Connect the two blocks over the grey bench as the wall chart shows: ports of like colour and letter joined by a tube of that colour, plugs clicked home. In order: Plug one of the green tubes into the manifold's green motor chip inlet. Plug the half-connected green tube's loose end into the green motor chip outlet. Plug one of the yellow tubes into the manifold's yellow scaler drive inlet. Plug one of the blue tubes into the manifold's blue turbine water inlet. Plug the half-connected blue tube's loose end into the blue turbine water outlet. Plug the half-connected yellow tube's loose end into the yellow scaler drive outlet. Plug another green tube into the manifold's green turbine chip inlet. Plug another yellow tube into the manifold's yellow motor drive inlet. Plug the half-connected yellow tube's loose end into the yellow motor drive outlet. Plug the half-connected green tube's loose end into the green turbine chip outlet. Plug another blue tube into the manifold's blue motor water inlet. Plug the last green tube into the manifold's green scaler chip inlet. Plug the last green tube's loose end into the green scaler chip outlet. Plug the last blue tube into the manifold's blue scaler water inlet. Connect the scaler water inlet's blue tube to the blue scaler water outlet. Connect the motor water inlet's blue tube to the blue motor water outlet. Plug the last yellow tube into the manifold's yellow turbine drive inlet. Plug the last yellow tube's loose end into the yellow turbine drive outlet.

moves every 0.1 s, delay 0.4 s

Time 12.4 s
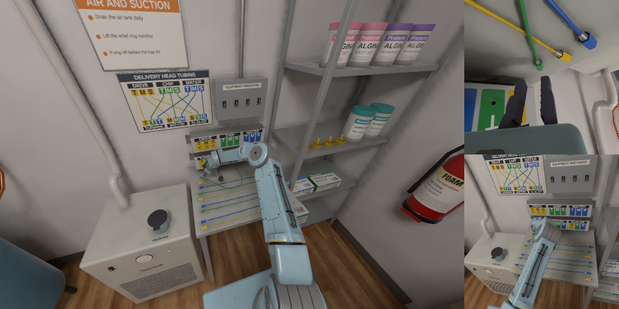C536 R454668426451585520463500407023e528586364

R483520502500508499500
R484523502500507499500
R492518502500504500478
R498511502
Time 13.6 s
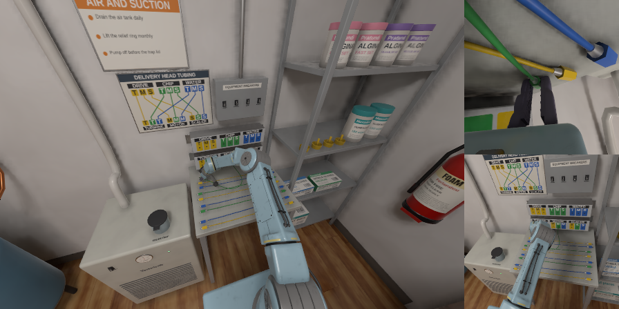C536 R448677428453585524455500411013e520592365

R530463494498511496500
R540463494496516495500
R546463493495519494500
R551462493495521494500
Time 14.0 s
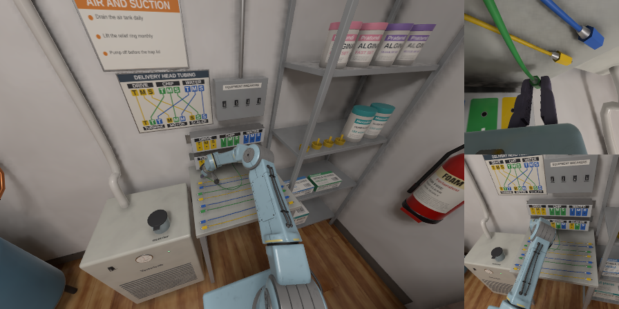C536 R451669427454585525453500412013e522586364

R551462494494522494500
R550462502495522496500
R547462512498522498500
R540464528503521501500
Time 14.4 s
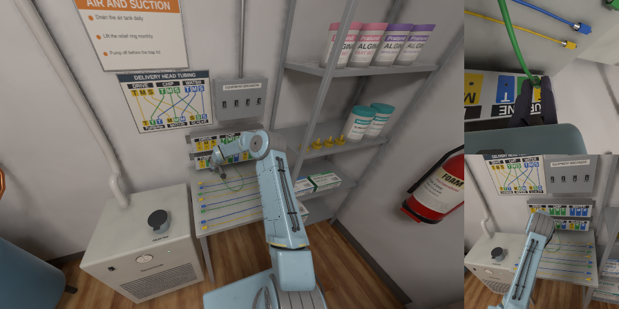C536 R468653424467589530433500426013e527567355

R531468540508520504500
R523476545510516504500
R514483543509512503500
R503493537506507502500
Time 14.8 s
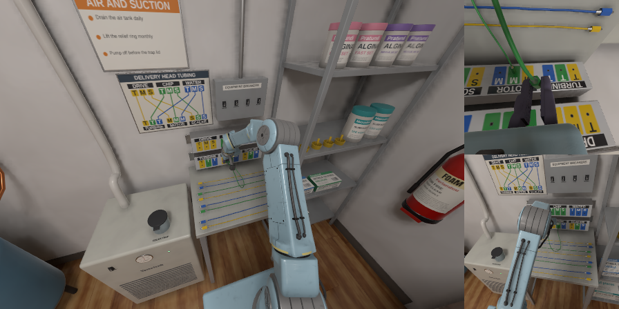C536 R489637426481592535413500452013e530552345

R496500528
R496503515
R499501505
hold
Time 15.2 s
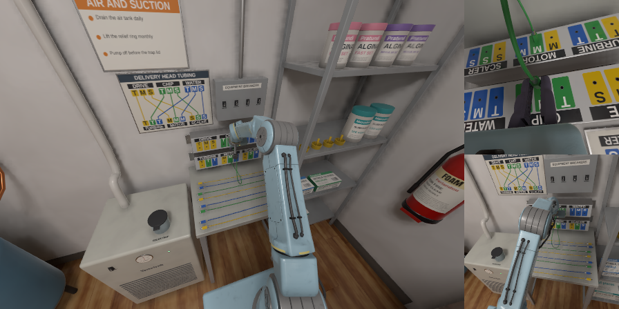C536 R498627446485585550404500472013e529555348

R499500500
hold
hold
hold
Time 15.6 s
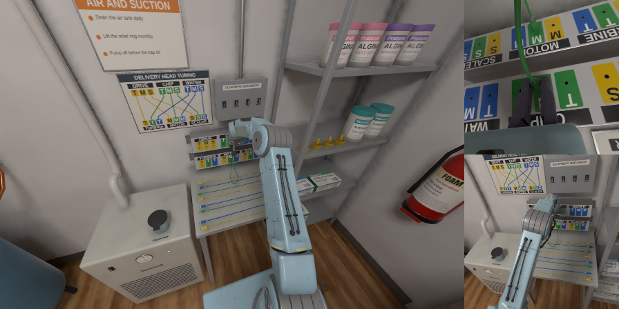C536 R497628450485585551404500472013e528559351

hold
hold
hold
R500500501
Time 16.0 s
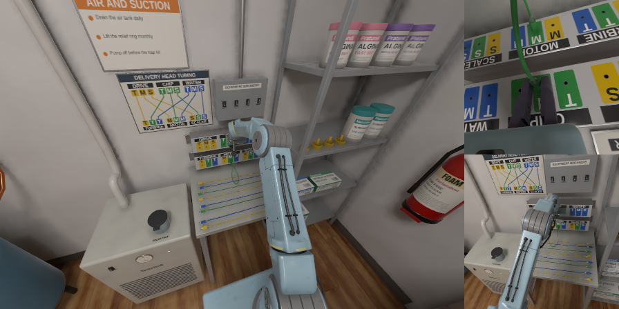C536 R497628450485585551404500472013e528559351

R498501506
R496501511
R496501512
R497500510
R497500512
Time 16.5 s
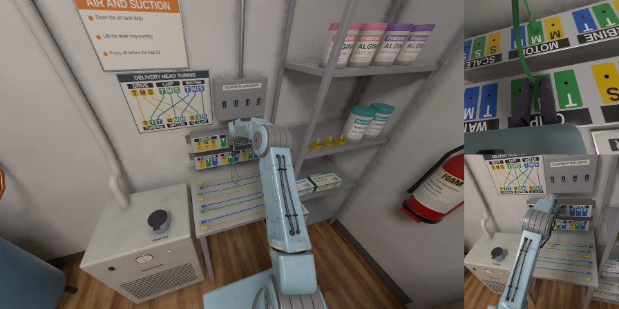C536 R497628450485585551404500472013e528559351

R496501515
R497501513
hold
hold
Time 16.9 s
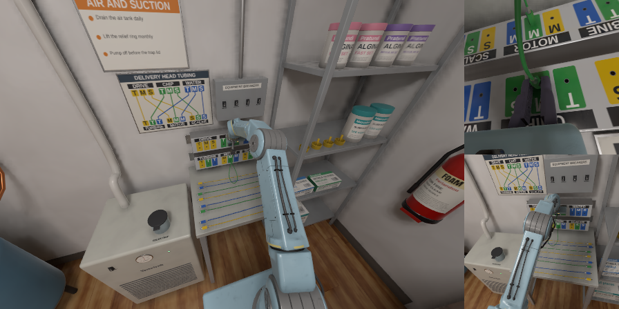C536 R495628456486585550404500472013e525565355

hold
R498500508
R498500507
R499500504
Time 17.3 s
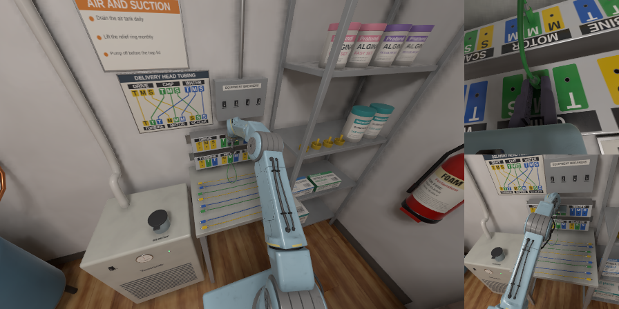C536 R494628457486586549404500473013e525567356

R500500501502500500510
R500500501502500500509
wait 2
R501498498
R503486491500501500500
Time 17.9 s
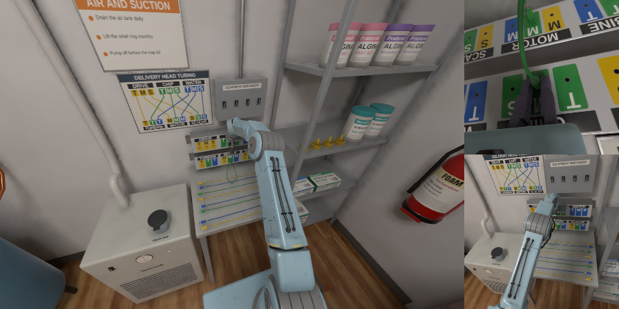C536 R494628456486585550404500473016e525566355

R508475485499505500500
R522476486498515500500
R536486491497525499500
R545490494496531499500e495491492
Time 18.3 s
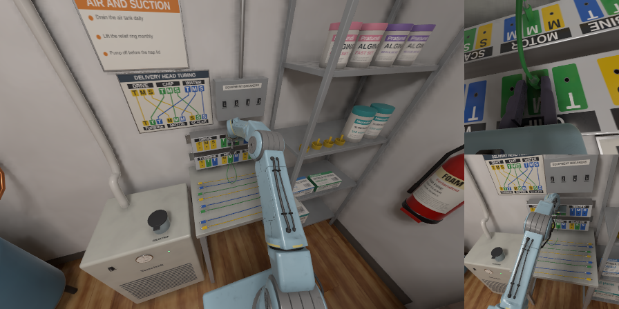C536 R495628456486585551404500472023e525565355

R546490494496533500500
R548493495496534501500
R547498496496533501500
R547514497497533500500
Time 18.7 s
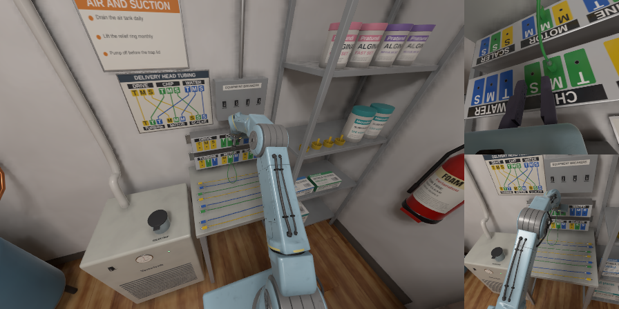C536 R504619451497586551400500494023e524556348

R545531499499532499500
R538546501501528499500
R535556502502525498500
R532560502502523497500
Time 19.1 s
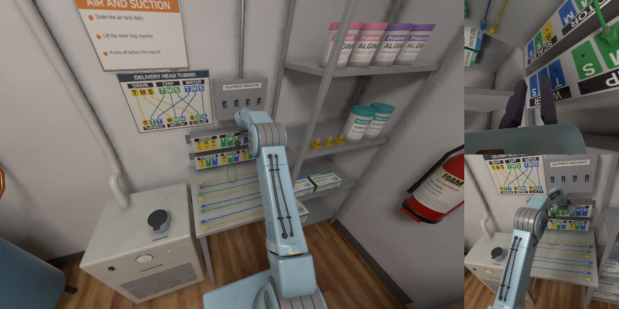C536 R524616448519589542409499542023e523556348

R530559502502522497500
R530558501501521497500
R529556501501520497500
R524547501501517497500
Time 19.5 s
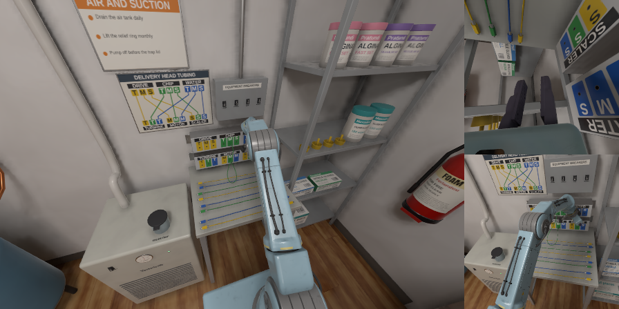C536 R541634448536588531435500576023e521566355

R517534501501513498500
R509516501501507499500
R503505500
hold
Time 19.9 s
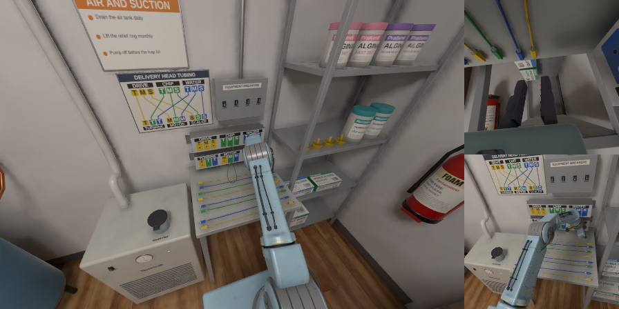C536 R556662449549586518465500594023e522591365

R500500500
R501502501
R506509504
R511517508
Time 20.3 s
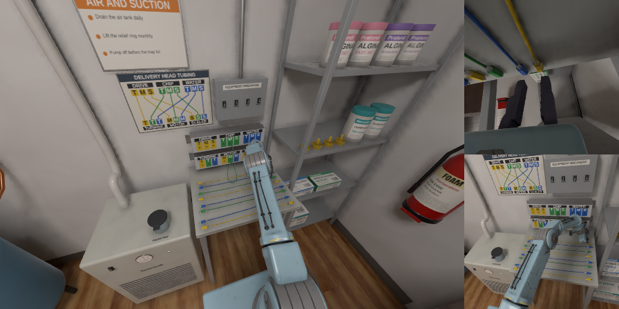C536 R559668449551585514474500597023e523596367

R510520507
R506517503500500500478
R502509501
hold
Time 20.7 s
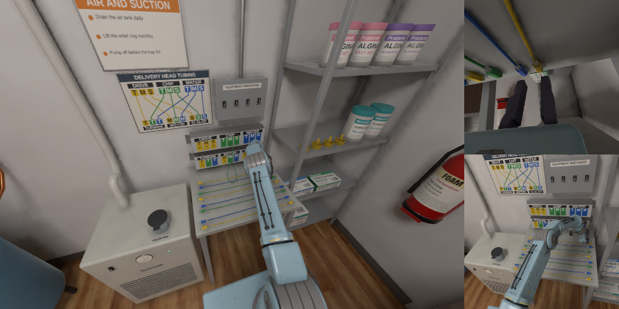C536 R560669450551585514474500597023e524598368

R500500500
hold
hold
hold
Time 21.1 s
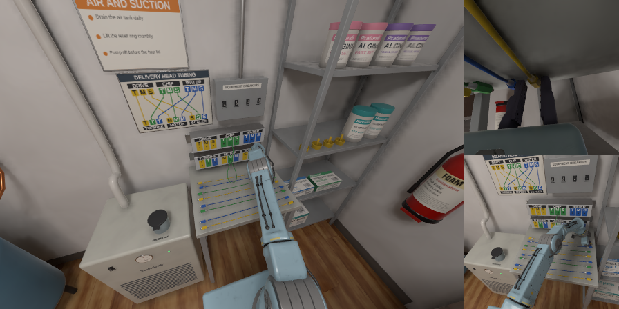C536 R563676452551585514474500597023e527606369

hold
R500497500
R499484500500499500500
R497471499500496501500
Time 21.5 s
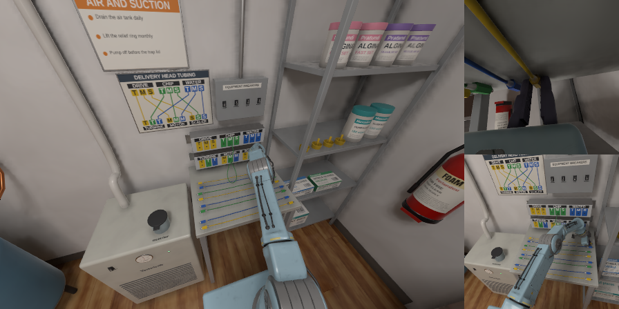C536 R563676452551585514474500597014e527606369

R492472495499488502500
R486480490498480504500
R480486487497474505500e504449485
R478488485497471505500e511452484
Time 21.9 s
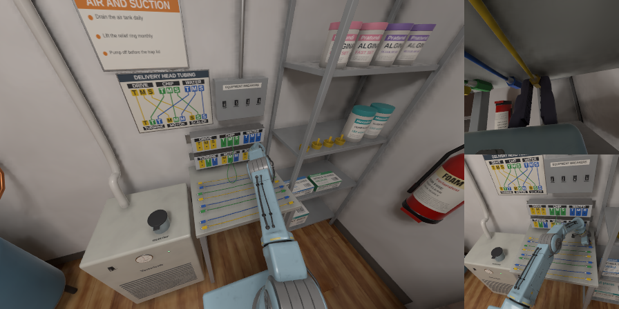C536 R563674452551585514473500596013e527604368

R477489485496469505500
R476489485496469505500
R477489485496468504500
R477489485495468503500
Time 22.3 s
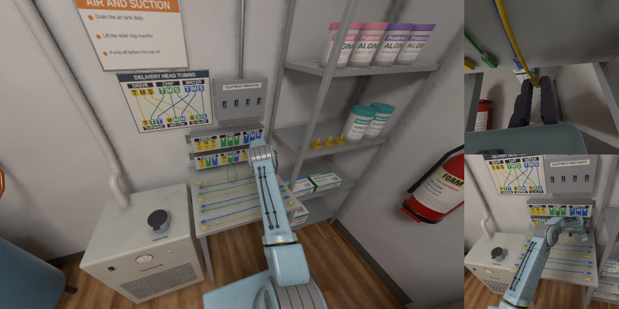C536 R558664448542587525449500586013e526584364

R476492491497468502500
R474496499500468501500
R472502508504469500500
R469506517509470500500
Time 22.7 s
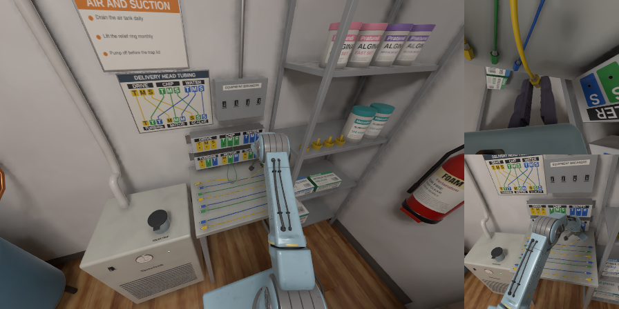C536 R546660441519592535412500548013e536566355

R470509524511473501500
R473509528510477502500
R480508529507484502500
R488506528
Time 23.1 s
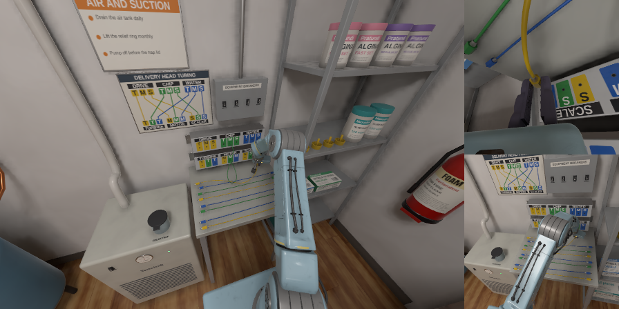C536 R536658441503592540400500508013e543565354

R494504519501499500500
R497502508
hold
hold
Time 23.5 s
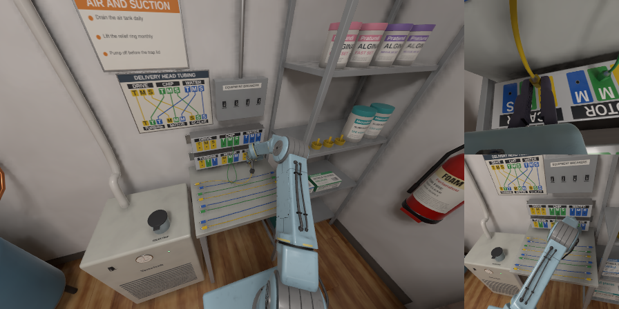C536 R524662452486586550404500473013e549576359

hold
hold
hold
hold
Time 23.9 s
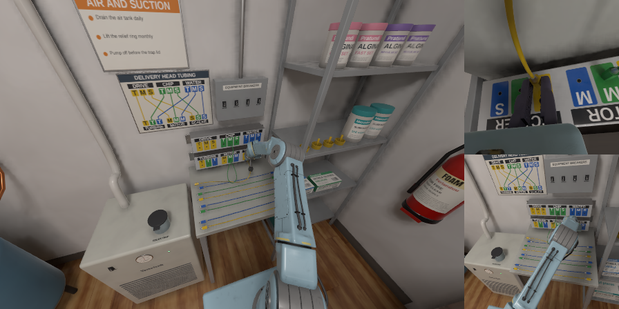C536 R523663457486585551404500472013e547581362

hold
R498501507
R495502513
R495502513
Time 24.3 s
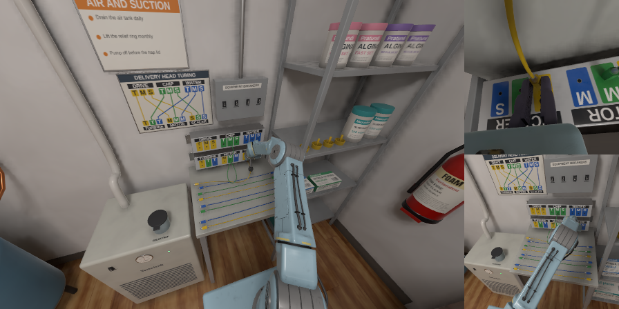C536 R523663457486585551404500472013e547581362

R496500510
R497499512501500500500
R496500515
R497500513
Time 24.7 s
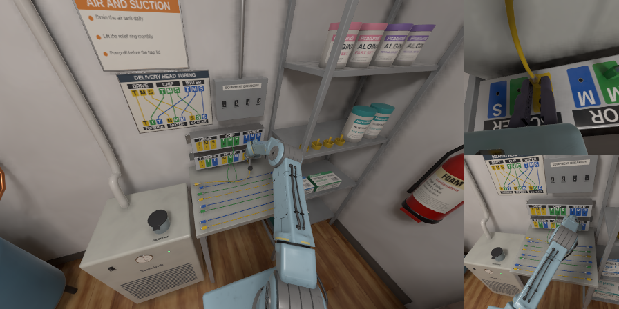C536 R522663460486585550404500472013e546585363

R498500508
hold
hold
hold
